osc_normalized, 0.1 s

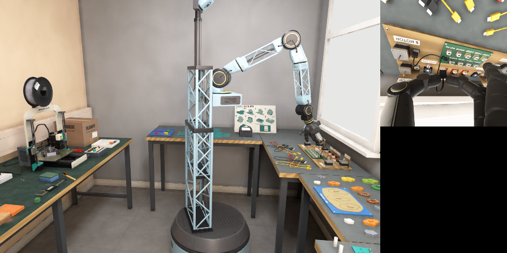R 713 -221 133, 50 3 -86, 9 99 9, 9, tips 0 -18 159, 30 99 175, 0 14 161, -30 94 176. Base. Camera -506 -1774 635, 19 96 -21, 98 -19 0

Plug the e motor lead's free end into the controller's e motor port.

[0.093, 0.056, -0.009, -0.015, -0.071, -0.061, 1.00, 0.000, 0.000, 0.000, 0.000, 0.000, 0.000, 0.000, 0.000, 0.000, 0.000, 0.000, 0.000, 0.000, 0.000, 0.000]
